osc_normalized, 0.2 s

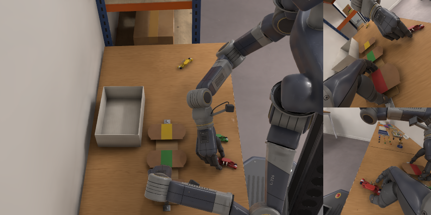R 255 150 765, -43 3 -90, 7 100 0, 24, tips 16 20 125, 16 73 126, 6 43 74, -10 40 66, -21 39 60. L 423 292 773, 0 1 -100, -18 98 1, 84, tips 15 3 125, 21 -96 125, 4 -96 125, -12 -97 122, -28 -97 106. Base. Camera 249 951 1993, 16 -63 -76, -98 -19 -5

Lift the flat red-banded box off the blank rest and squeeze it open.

[0.000, 0.002, -0.001, 0.000, 0.000, 0.000, 0.71, -0.003, 0.058, -0.001, -0.003, -0.051, 0.000, 0.000, 0.000, 0.000, 0.000, 0.000, 0.000, 0.000, 0.000, 0.000, 0.002, 0.001, -0.001, 0.000, 0.000, 0.000, -0.52, -0.001, -0.046, 0.005, 0.000, 0.057, 0.000, 0.000, 0.051, 0.000, 0.000, 0.047, 0.000, 0.003, 0.032, 0.015, 0.000, 0.000, 0.000]
